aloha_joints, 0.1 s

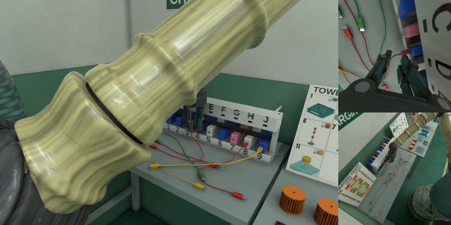R joints 138 33 34 112 -63 -53 7, 716 -191 92, 12 0 -99, 71 -70 9, 26. Torso joints 500. Base. Camera -48 -472 435, 84 42 -34, 46 -89 2
[2.411, 0.569, 0.594, 1.948, -1.106, -0.928, 0.123, 0.23, 0.500, 0.000, 0.000, 0.000]

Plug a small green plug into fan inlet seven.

[2.339, 0.507, 0.684, 1.910, -1.118, -0.929, -0.071, 0.26, 0.500, 0.000, 0.000, 0.000]
